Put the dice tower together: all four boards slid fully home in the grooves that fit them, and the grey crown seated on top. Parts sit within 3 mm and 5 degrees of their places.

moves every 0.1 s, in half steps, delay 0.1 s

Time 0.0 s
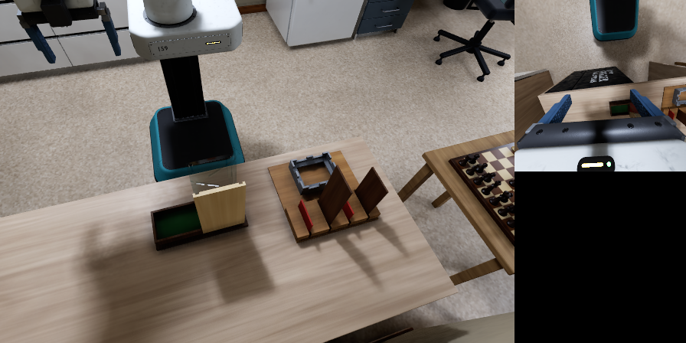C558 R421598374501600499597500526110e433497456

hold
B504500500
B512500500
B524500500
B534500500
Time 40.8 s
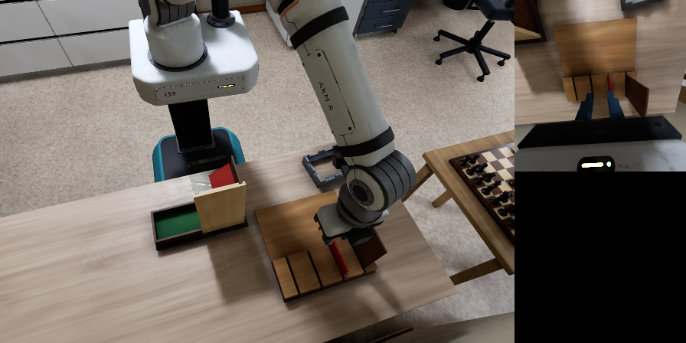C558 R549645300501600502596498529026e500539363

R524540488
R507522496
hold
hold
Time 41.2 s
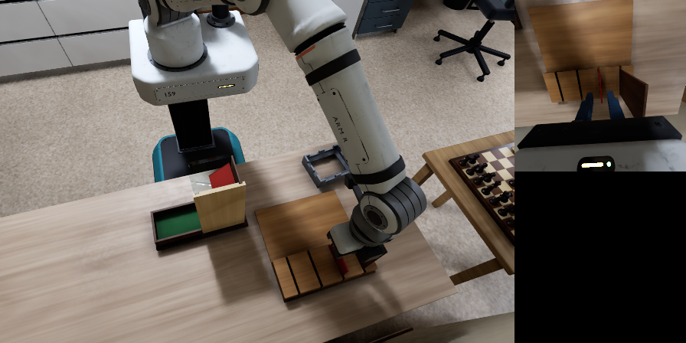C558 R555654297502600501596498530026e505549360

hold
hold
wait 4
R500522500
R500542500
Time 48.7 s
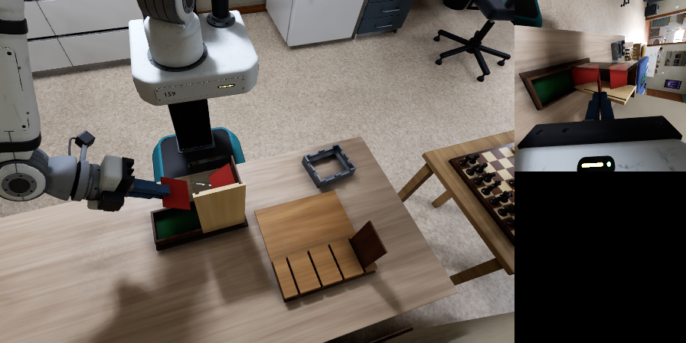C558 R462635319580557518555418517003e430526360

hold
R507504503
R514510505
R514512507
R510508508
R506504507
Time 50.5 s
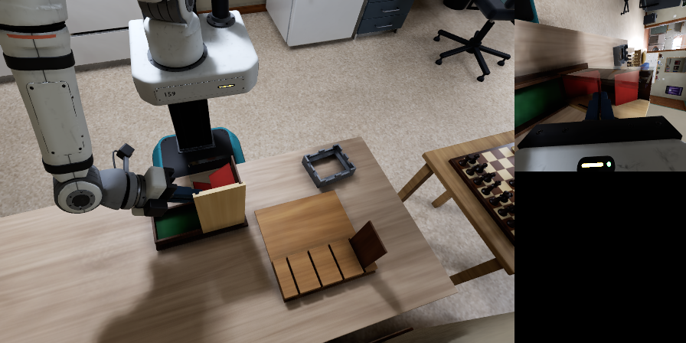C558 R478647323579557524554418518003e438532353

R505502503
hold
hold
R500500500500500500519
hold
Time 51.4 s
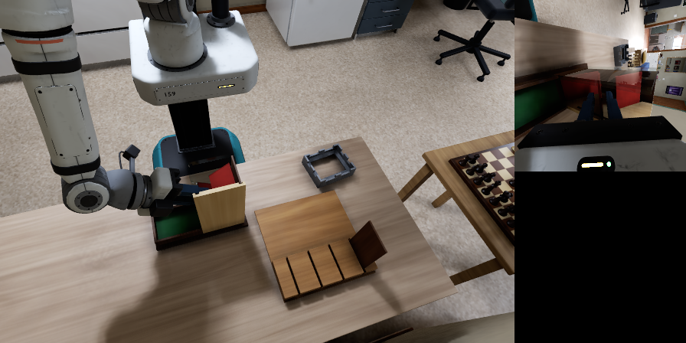C558 R479648324579557524554418518022e439532352

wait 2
R480484494500500500506
R460468487
R438446474
R435432460
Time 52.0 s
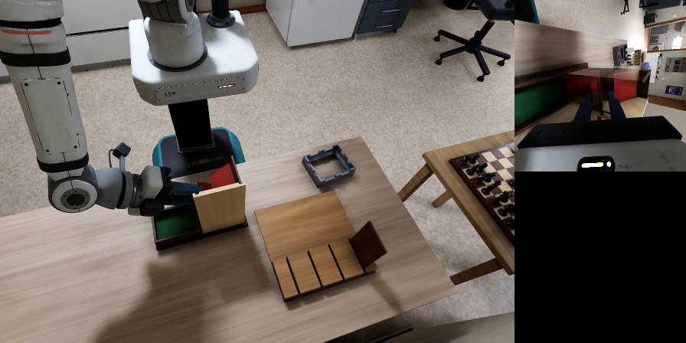C558 R474644322579557524554418518028e437531354

R461420441
R498422433500500502500
R546436434498500511500
R578452440494500518500
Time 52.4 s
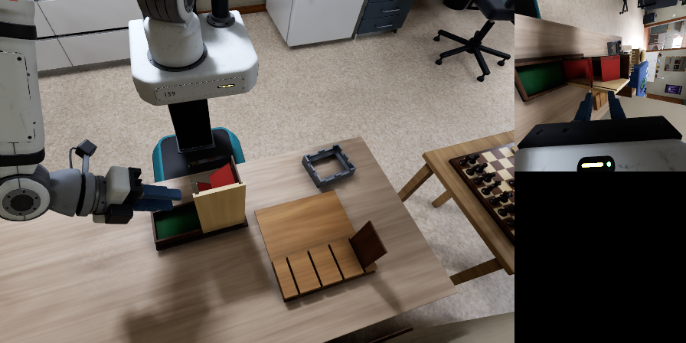C558 R468629311578558524555419518028e434527358

R600468452490500527500
R605480459488500536500
R607488466487500540500
R609492472487500540500
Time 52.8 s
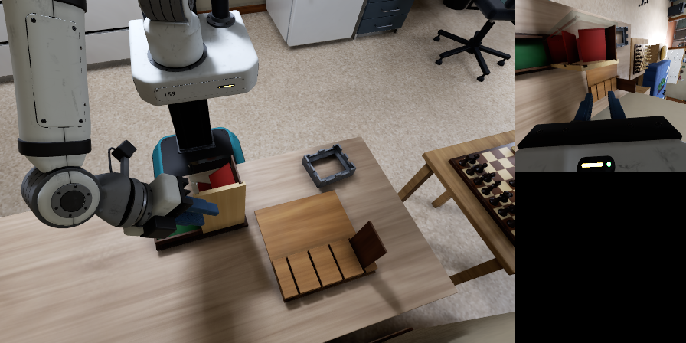C558 R488623301564574520571433523028e448522361

R610496480486502538500
R611500484486502538500
R612502488487500540500
R611504490487500540500
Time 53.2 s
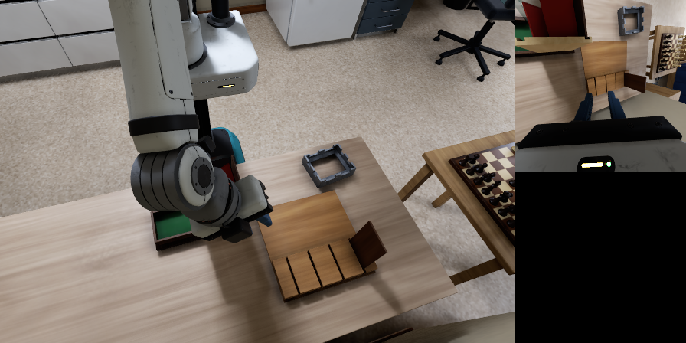C558 R510622297542590513586456527028e464519365

R612508494487500540500
R611510498486500538500
R611510500486500538500
R610512505487502534500
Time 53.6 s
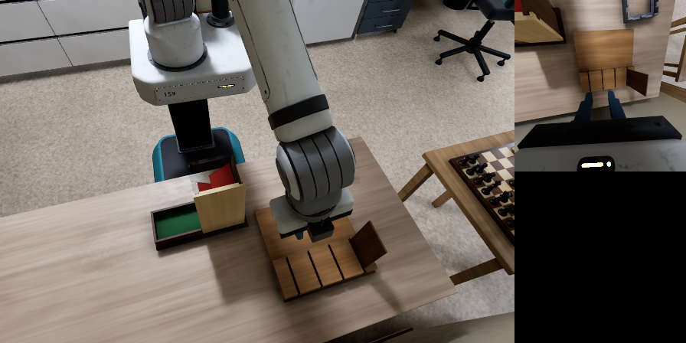C558 R533624297515599505594484530028e482524367

R613516508491502525500
R614522512495500514500
R610530515497500507500
R599534518
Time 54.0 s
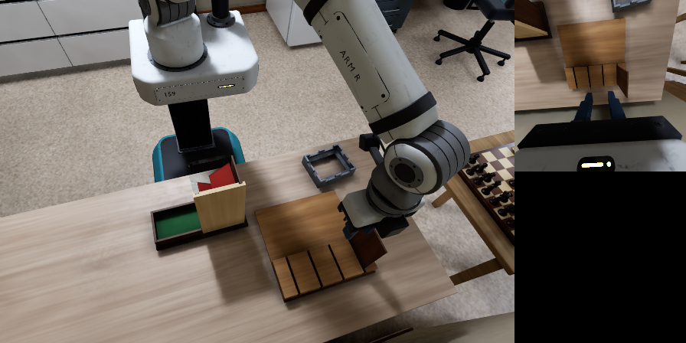C558 R555628299500600500595500530028e499534367

R571536514
R543532508
R517520504
hold
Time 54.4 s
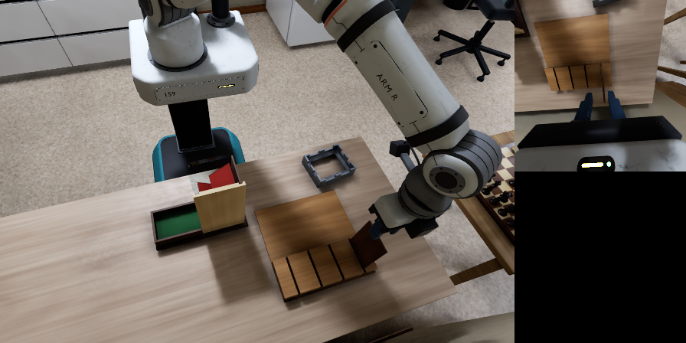C558 R568634301499600500596501530028e509545366

R500500500
hold
hold
hold
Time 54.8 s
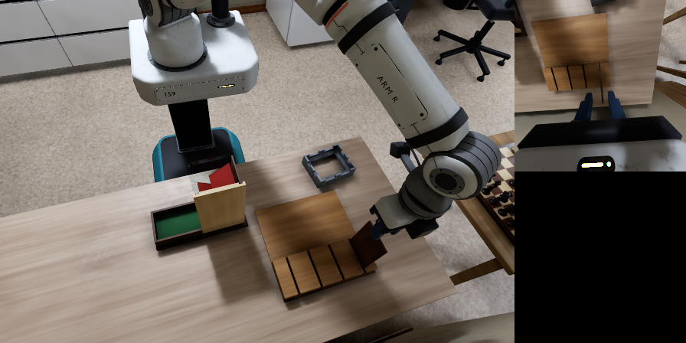C558 R569635301499600500596501530028e510546366

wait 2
R499522502
R499544502
R499556502
R500546502
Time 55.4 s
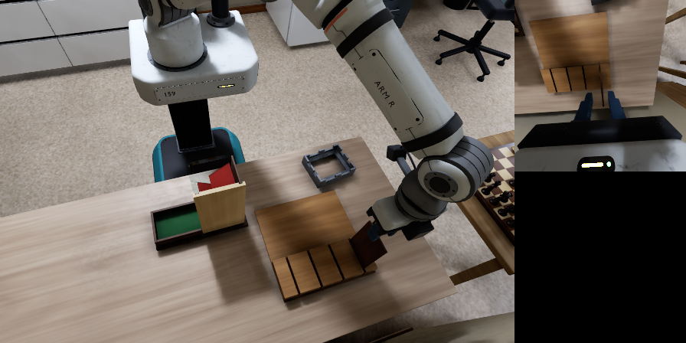C558 R568639302499600500596501530028e510547365

R499528502
R500510502
hold
R500500500502500500500
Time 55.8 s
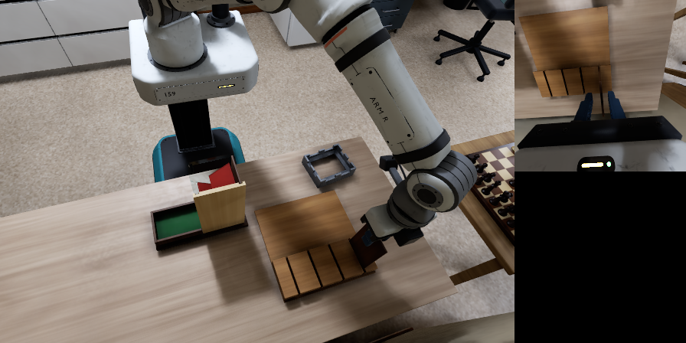C558 R569645302499600500596501530028e511550364

hold
hold
hold
R500500500500500500493
R500500500
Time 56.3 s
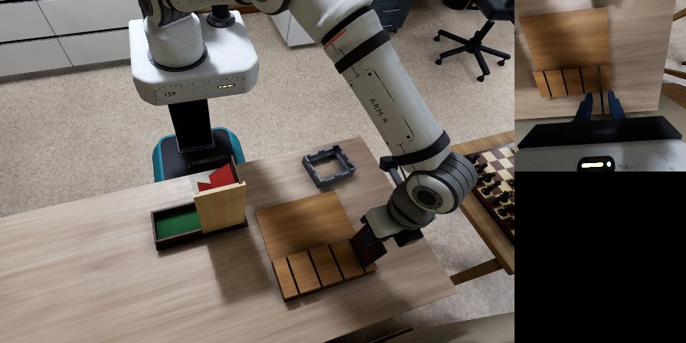C558 R569646302499600500596500530028e511550364

hold
hold
R500498500500500500493
hold
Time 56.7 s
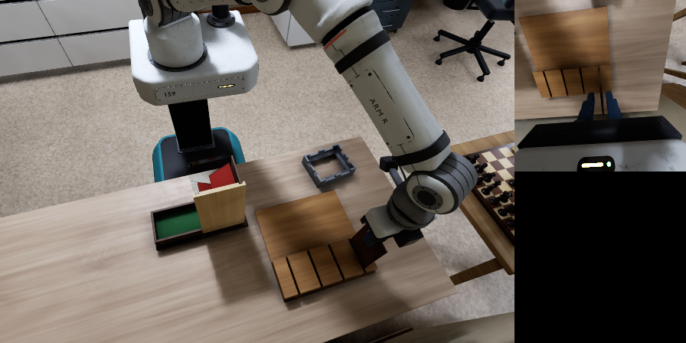C558 R569646302499600500596500530021e511550364

R500500500500500500494
hold
R500500502500500500497
hold
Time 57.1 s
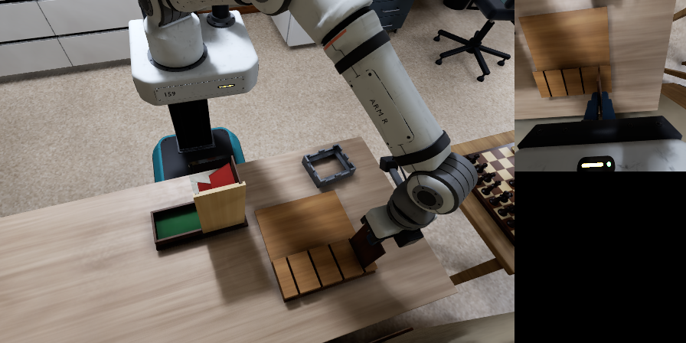C558 R569646302499600501596500530006e511550364

hold
hold
R500486500500500500497
R500464500
R492438502
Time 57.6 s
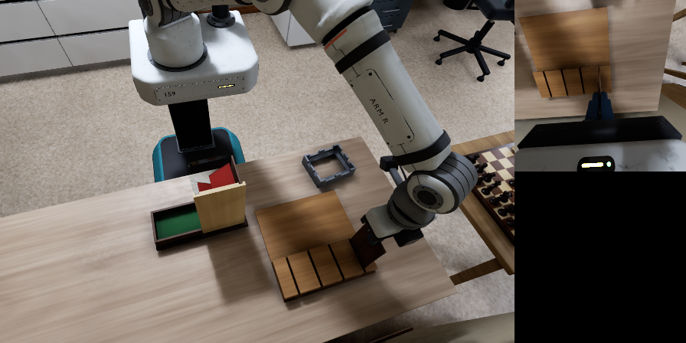C558 R569645302499600501596501530003e511550364

R477420507
R456410513498500499500
R436410517
R421414523
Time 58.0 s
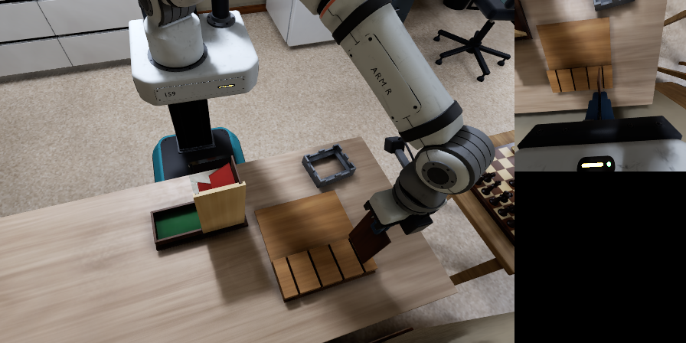C558 R564631303500600500596500530003e506540368

R413422525500500500500
R409426526
R408430526498500500500
R403434525
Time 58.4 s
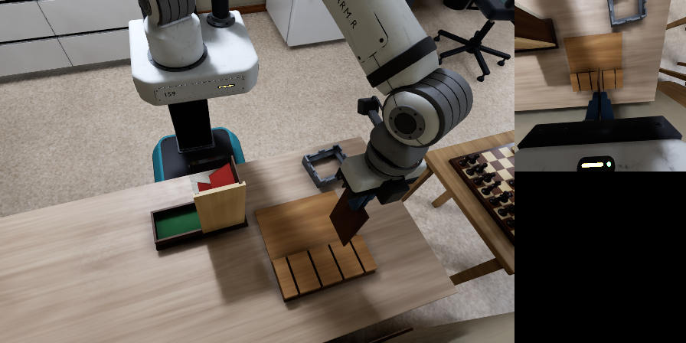C558 R548615307501600499595500530003e494522376

R401440526498500500500
R399444526
R397446526498500500500
R395450527
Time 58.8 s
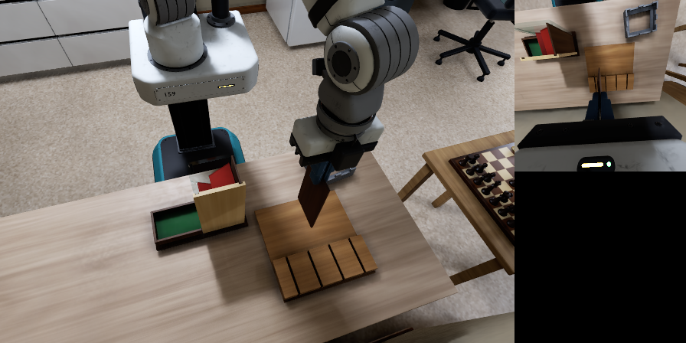C558 R529603312501600497595500530003e480510386

R393454527498500499500
R393458527
R391462528
R390470528500500500500
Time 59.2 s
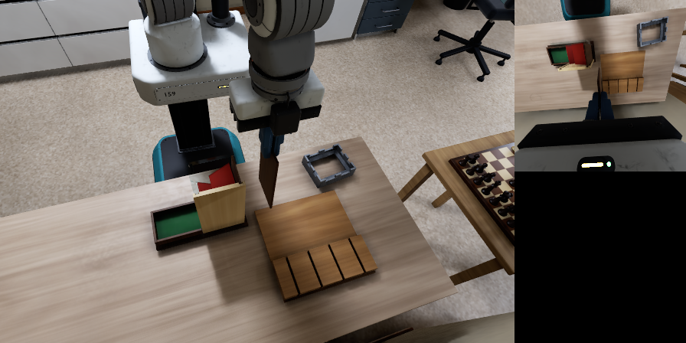C558 R507593318503600495595499530003e467501398

R387476527
R391488526498500500500
R401506524
R424522518
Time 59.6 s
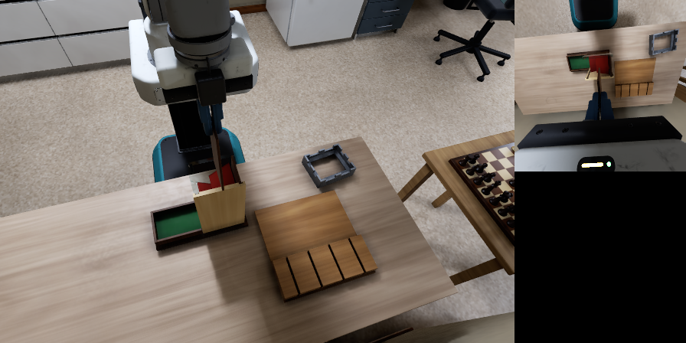C558 R485589323503600494595499530003e457497409

R457530508
R484526502
hold
R500504500
